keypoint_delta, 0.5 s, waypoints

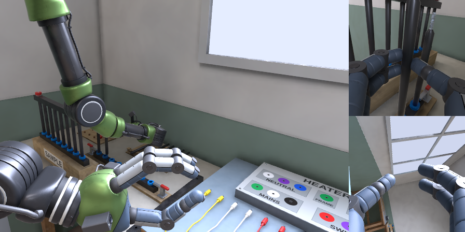R 26 197 286, 96 -25 7, -25 -97 -2, 30, tips 0 -24 146, 12 23 147, -12 23 147. L -283 433 1033, -100 -1 2, 2 0 100, 7, tips 0 12 144, 12 -12 146, -12 -12 146. Base. Camera 619, 1 34 94, 100 -3 0

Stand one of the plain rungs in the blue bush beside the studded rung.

R500500500500500501500500501t500500500i500500500m500500500 L492499502500500492500500507t500479489i500519491m500520490 B500501500
